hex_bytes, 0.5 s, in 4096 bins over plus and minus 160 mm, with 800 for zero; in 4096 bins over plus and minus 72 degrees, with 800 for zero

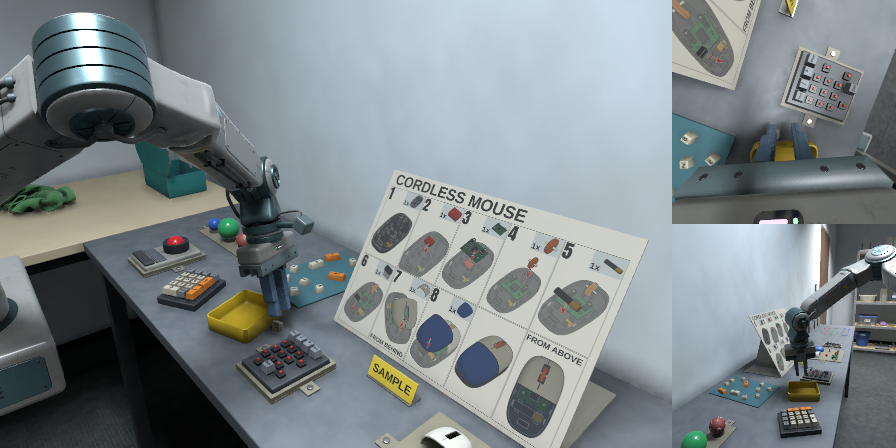R -102 447 718, 16 97 -19, -44 -10 -89, 21. Camera 505, 0 38 93, 100 1 0

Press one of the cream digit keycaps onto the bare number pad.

7A378C81C7A579E918CF5
